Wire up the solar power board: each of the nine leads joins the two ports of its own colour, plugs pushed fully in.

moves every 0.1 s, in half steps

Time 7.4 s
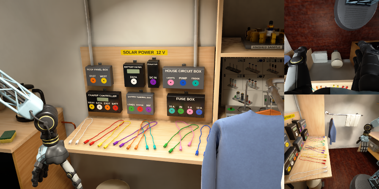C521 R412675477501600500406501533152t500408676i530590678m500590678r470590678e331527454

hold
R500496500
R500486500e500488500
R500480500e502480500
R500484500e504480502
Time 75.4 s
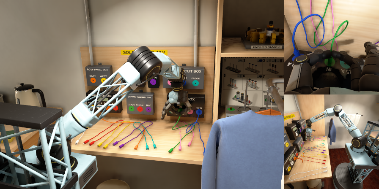C521 R552685644510598518402507516000t500487659i530607670m500507662r470607670e502575533

Ri500508495m500491495r500508495
hold
R498496516t500505496i500504497m500492495r500504497
R497496510t500500497i500506496m500500497r500506496e504504498
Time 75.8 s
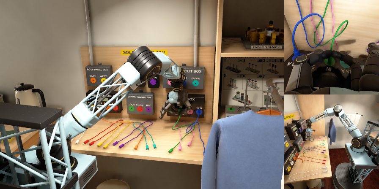C521 R552685644510598518402507516000t500487660i530615665m500508662r470615665e502575533

R496498504t500494499i500509493m500509498r500509493
R496498500t500492500i500508493m500512499r500508493
R495492490t500493499m500512500
R496484484t500494499i500503497m500506501r500504496
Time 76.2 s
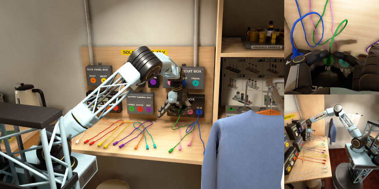C521 R551685644510598519401507515014t500480659i530621660m500517660r470620661e502575532

R495474474t500498499i500505496m500502500r500505496
R491466467
R487456449500510502500t500501500i500504496
R483450429502526504500i500501499r500501499
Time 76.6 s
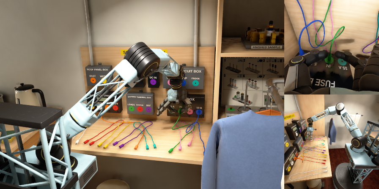C521 R550679637510598519402507518018t500478658i530625657m500519660r470624657e499568526

R482452425502544504500
R487464435504560504500
R493482450504570504500
R496494460504572504500e450458507
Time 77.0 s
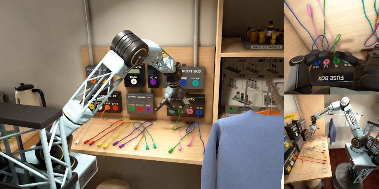C521 R547671624515597518416503553018t500478658i530625657m500519660r470624657e487555520

R497496466502572504500e455466517
R499500470502574502500e458472524
R499504474502574500500e457474533
R499506474504574500500
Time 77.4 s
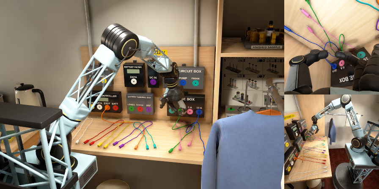C521 R547671618521597511453500588018t500478658i530625657m500519660r470624657e478549524

R502506476504574500500
R500508476502574500500
R500510478502572498500
R502512478502572498500
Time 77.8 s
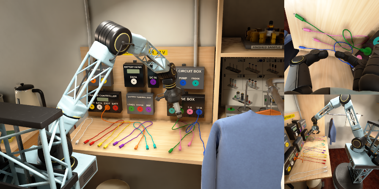C521 R547673613525597502502497600018t500478658i530625657m500519660r470624657e471546532

R504512478502574496500
R502512478502574496500e490506537
R500516478500574496500
R502518476500574496500
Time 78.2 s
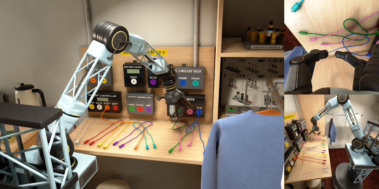C521 R548675607525596490551495586018t500478658i530625657m500519660r470624657e469547539

R502520476500572496500
R501520474500572496500
R501522470499574494500
R503528470499574494500e511520529
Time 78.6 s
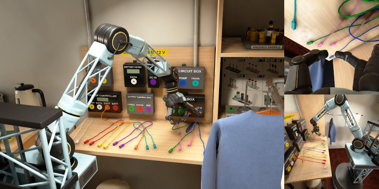C521 R548680602520596479587493549018t500478658i530625657m500519660r470624657e468549546

R501534466497574494500e515524527
R500540458497572494500
R497550452497566494500
R495558446497552494500
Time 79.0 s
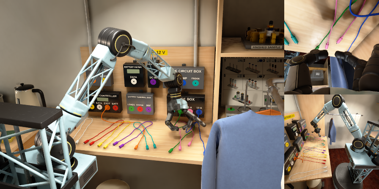C521 R548688594511595470599489501018t500478658i530625657m500519660r470624657e471554551

R497554448498534496500
R494540462498516498500
R496522480
R497510490
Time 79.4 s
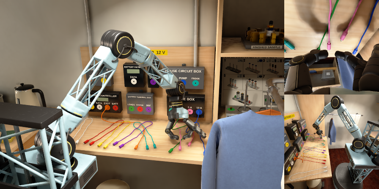C521 R547696586507594468598487485018t500478658i530625657m500519660r470624657e473556553

R499504494
R502500496
R502500498
hold
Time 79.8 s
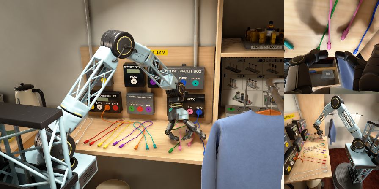C521 R547697585508594468598487486018t500478658i530625657m500519660r470624657e473556553

hold
hold
R498500502
hold
R498500502
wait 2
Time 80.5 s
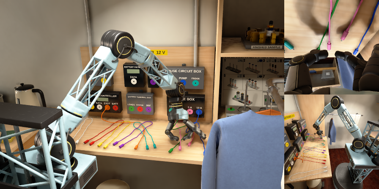C521 R547697585508594468598487486018t500478658i530625657m500519660r470624657e473556553

R498506504506502501500
R499516508512504503500
R497530512519506504500
R496540517524508504500
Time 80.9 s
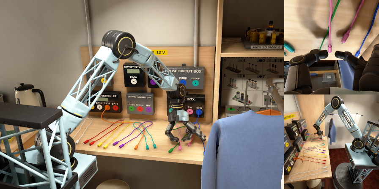C521 R546700587506596474598490483018t500478658i530625657m500519660r470624657e475557551

R497542512520506502500
R499538506514504503500
R498532504508502501500e521510490
R498526500
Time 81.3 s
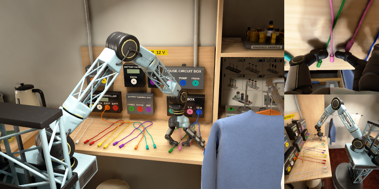C521 R546708589503599484598493479018t500478658i530625657m500519660r470624657e480559548

R500514498
R502510496t500499501m500498500
Rm500495500
hold
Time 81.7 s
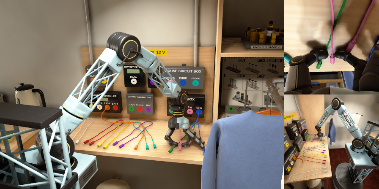C521 R546709589503599485597494479016t500478656i530625657m500518660r470624657e480559548

R502508498m500495500
Rm500495500
Rm500495500
Rm500495500
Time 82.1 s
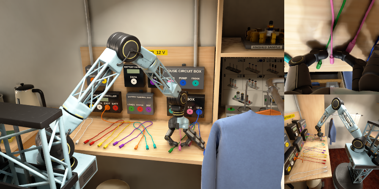C521 R546709589503599485597494479010t500478656i530625657m500512660r470624657e480559547

Rm500495500
Rm500495500
Rm500495500
Rm500495500
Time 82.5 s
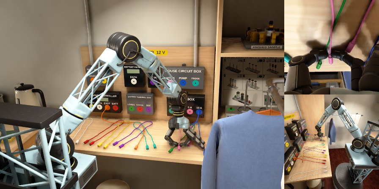C521 R546709589503599485597494479005t500478656i530625657m500506660r470624657e480559547

R500508498t500505500i500498502m500493496r500498502
R500506498t500513496i500494505m500483488r500495504
R502498498t500520491i500493506m500475479r500493506
R504484498t500519491i500492506m500475480r500493506
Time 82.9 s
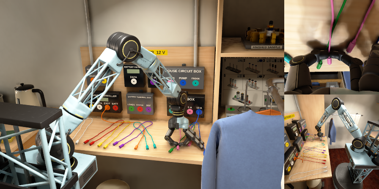C521 R546709589503599485597494479000t500482656i530620661m500502659r470620661e480559547

R502470500t500519490i500492506m500474479r500492506
R498456504t500519489i500492506m500472477r500492506
R499456506t500520489i500492505m500470476r500492505
R501464506t500520488i500492505m500470475r500492505
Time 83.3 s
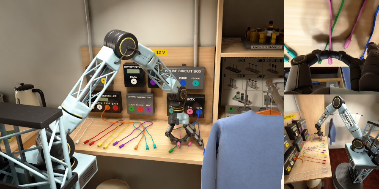C521 R546702590504599485597493479000t500483657i530611668m500503660r470611668e477555546

R500478502i500492505r500492505
Rt500521487i500492505r500492505
Ri500492505r500493504
Ri500494503
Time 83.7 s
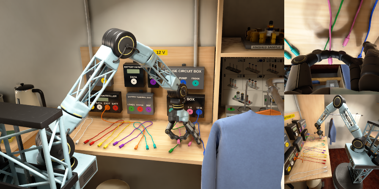C521 R546699590504599485597493479000t500484658i530602673m500504661r470602673e476554545

hold
Ri500498501m500469473r500497501
Ri500497501
R502500498r500497501
Rr500497501
Ri500499500r500497501
